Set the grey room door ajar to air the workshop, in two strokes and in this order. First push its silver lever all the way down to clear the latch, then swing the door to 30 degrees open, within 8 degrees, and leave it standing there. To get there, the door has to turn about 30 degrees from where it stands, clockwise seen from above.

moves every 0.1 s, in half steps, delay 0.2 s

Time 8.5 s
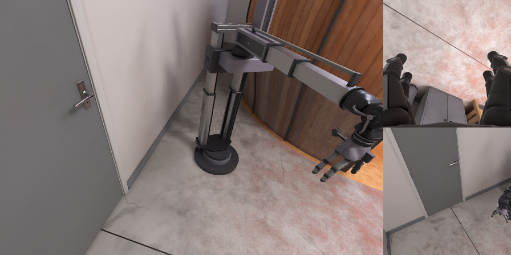C539 R641627358500600500596500529126t518426647i518574647m482574647r482426647e636566382

hold
R493500503496500502500t500506500i500494500m500494500r500506500
R481500506493500503500t500512500i500489500m500489500r500511500
R464498513486502504500t500511500i500489500m500489500r500511500
R451496518479502507500t500509499i500489499m500489499r500511499
R437494526474502511500t500506500i500489500m500489500r500511500
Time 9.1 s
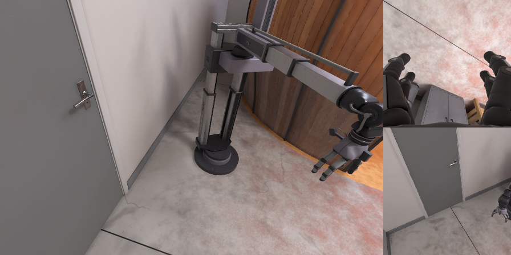C539 R637627359498600495596503528111t518437647i518564647m482564647r482436647e633566386

R424488532470502512500t500505500i500489500m500489500r500511500
R411484535467504514500t500505500i500488500m500488500r500512500
R403478538466504516500t500507500i500489500m500489500r500511500
R403472538466506518500t500508500i500489500m500489500r500511500
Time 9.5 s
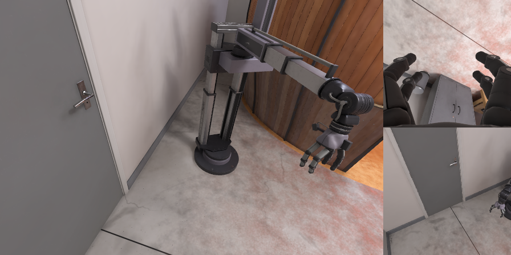C539 R622625364490596475596516524091t518444647i518551647m482551647r482449647e624566404

R403470538469506519500t500508500i500495500m500495500r500505500
R400468540471506519500t500509500i500495500m500495500r500505500
R401466539474506520500t500509500i500496500m500496500r500504500
R401464539475508519500t500499500i500499500m500499500r500501500
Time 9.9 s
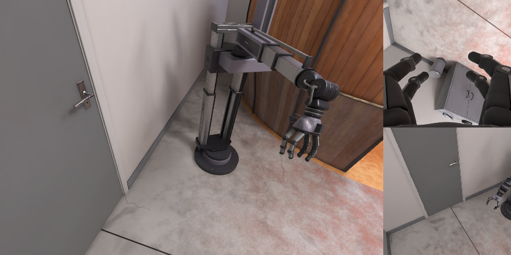C539 R601619371477586455593533515072t518454647i518542647m482542647r482458647e612566424

R403464538477508518500t500507499i500485498m500485498r500515498
R401466539480508519500t500503500i500498500m500498500r500502500
R400468542484508520500t500505500
R401474539487510516500
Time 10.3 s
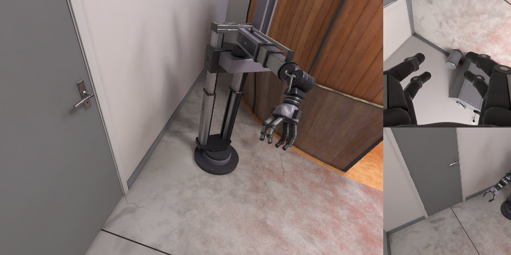C539 R580612379464574444589546504056t518460646i518533646m482533646r482467646e601566439

R401478539491510515500t500501500i500503500m500503500r500497500
R397484539496510512500
R395490539500510511500
R395494539501512508500
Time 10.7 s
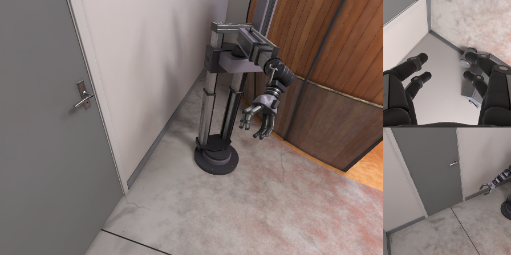C539 R557607388452566442583556495060t518462647i518538647m482538647r482462647e589566448

R395494539503512507500
R395494539503512507500
R397494539503512507500
R397494539503512507500
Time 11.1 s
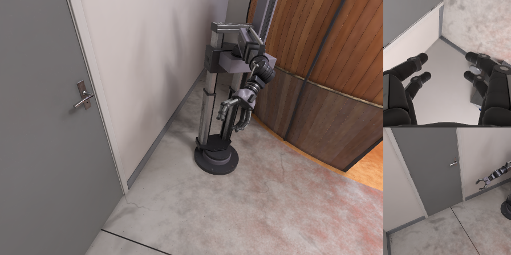C539 R535606397444564448579560489060t518462647i518538647m482538647r482462647e575566453

R395492539503512507500
R394492538503512507500
R396492537504512509500
R395492535504512509500
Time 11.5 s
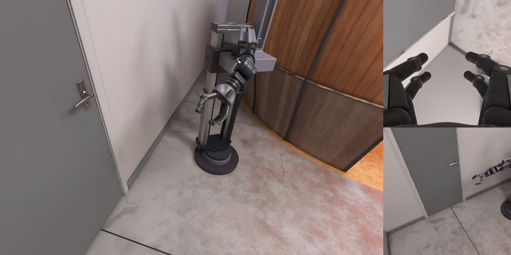C539 R516604404438563453576564485060t518462647i518538647m482538647r482462647e560566457

R397490534504512509500
R394490536502512510500
R393490534504510509500
R393490534504510509500
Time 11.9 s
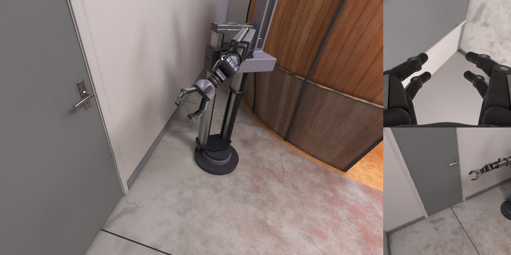C539 R494603411431560460570569481060t518462647i518538647m482538647r482462647e546566460

R396488531504510509500
R396488531502512510500
R393486529504512509500
R392486528505510511500
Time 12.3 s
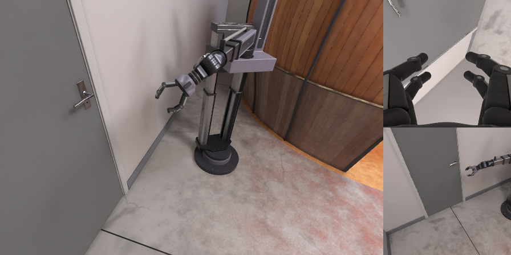C539 R472600418425556466564573478060t518462647i518538647m482538647r482462647e530566461

R392486528505510511500
R390484527505510511500
R392484526505510511500
R393484523505508511500
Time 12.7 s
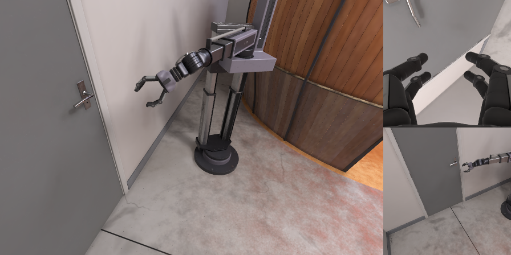C539 R446597425418551474556579476060t518462647i518538647m482538647r482462647e513566462

R392482521505508511500
R393482519505508513500
R397482517505508511500
R407482515505506511500
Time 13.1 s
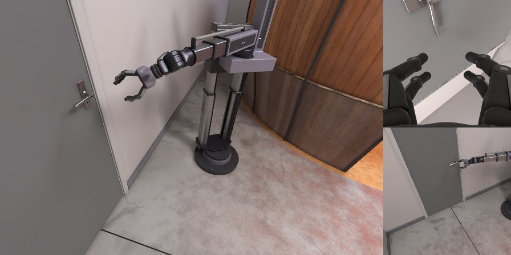C539 R427594429413546480550583476060t518462647i518538647m482538647r482462647e496566461

R418484512504504509500
R434486508504504509500
R450488506503504507500
R471492503
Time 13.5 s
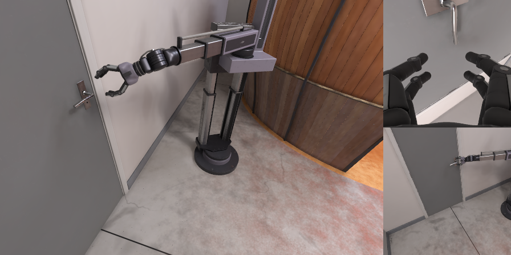C539 R409591432410541484543587477060t518462647i518538647m482538647r482462647e482566460

hold
hold
R500500500
hold
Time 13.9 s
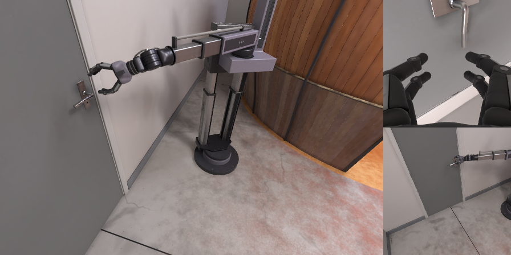C539 R405590432409539485541588477060t518462647i518538647m482538647r482462647e479566460

R500504500
R500516500e500516500
R500532500e500532500
R500548500e499542498
R500558500e497546499
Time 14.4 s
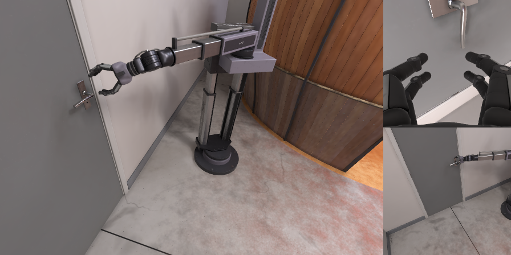C539 R405594432409539485542588477060t518462647i518538647m482538647r482462647e479569460

R500560500e497548499
R500556500e497548499
R500552500e500546500
R500552500e500546500
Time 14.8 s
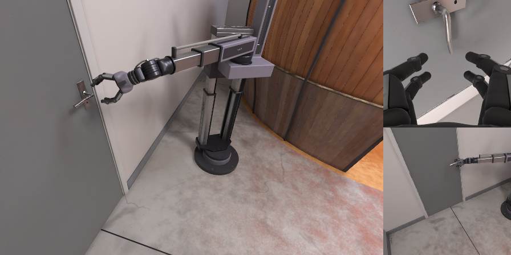C539 R405604432410541485543587477060t518462647i518538647m482538647r482462647e478579460

R500552500e499546498
R500548500e500546500
R500538500e503544501
R500522500e502528499
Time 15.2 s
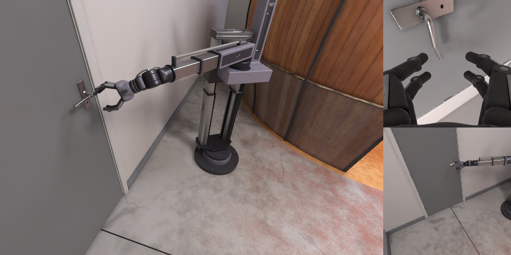C539 R405615432410540485542588477060t518462647i518538647m482538647r482462647e478589460

hold
hold
R485498495
R469498489501500502500
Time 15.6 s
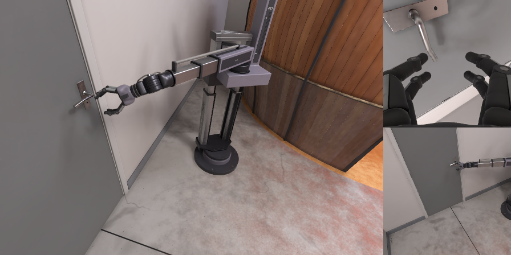C539 R405616432409539485541588477060t518462647i518538647m482538647r482462647e479593460

R452498483
R442496481501500502500
R432498476
R425500475
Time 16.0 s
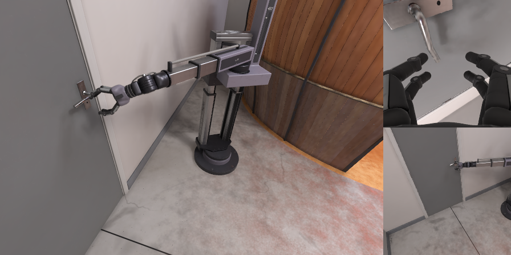C539 R395616429409538486540589477060t518462647i518538647m482538647r482462647e471592456

R424506473499500498500
R429512475500500494500
R446522479499502487500
R461530484498502484500
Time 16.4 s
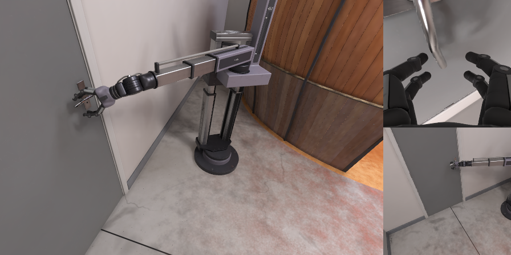C539 R380618424410541485543587477060t518462647i518538647m482538647r482462647e456593451

R478536488498502479500
R489536494498502479500
R497532497499504481500
R502528499499504483500
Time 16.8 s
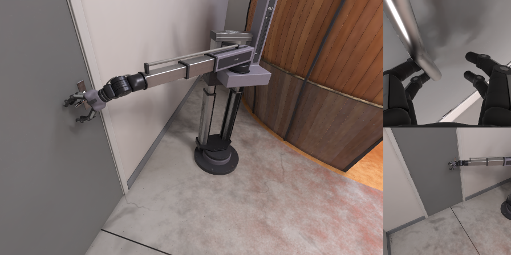C539 R376625422416553486554580475060t518462647i518538647m482538647r482462647e447593447

R504524500501500487500
R504520500504498488500
R504512500
hold
